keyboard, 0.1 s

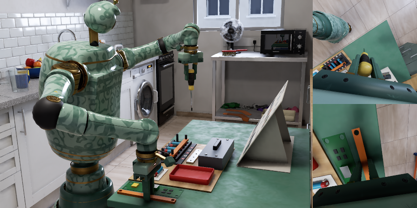R -42 555 1055, 0 100 1, -39 1 -92, 19. L 153 294 1712, -2 100 5, 92 -1 39, 29. Base. Camera 568, -1 24 97, 100 3 0

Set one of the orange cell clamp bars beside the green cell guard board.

R> z14 L> x10
